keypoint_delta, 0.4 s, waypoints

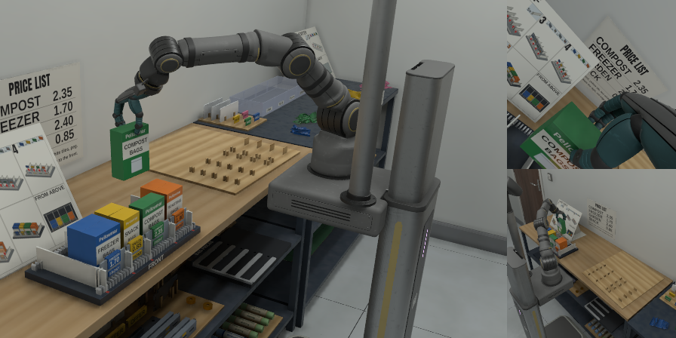R -265 462 1402, 2 100 1, -83 2 55, 34, tips 13 16 104, 17 62 105, 3 62 105. Base. Camera 757, 2 36 93, 100 -6 0

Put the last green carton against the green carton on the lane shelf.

R510522456483502511504500487t502523494i500484496m500492498 B500500500
